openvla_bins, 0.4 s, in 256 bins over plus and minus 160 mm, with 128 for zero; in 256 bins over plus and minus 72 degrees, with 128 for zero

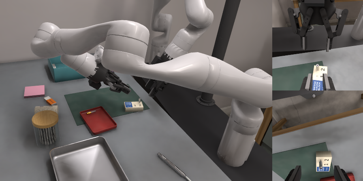R 60 -10 916, -51 77 37, 17 52 -84, 56. L -46 -11 874, 72 45 54, 28 52 -81, 18. Camera 1345, 8 -85 -52

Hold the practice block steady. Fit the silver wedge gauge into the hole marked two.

131 121 129 128 128 128 168 124 123 123 128 128 128 53
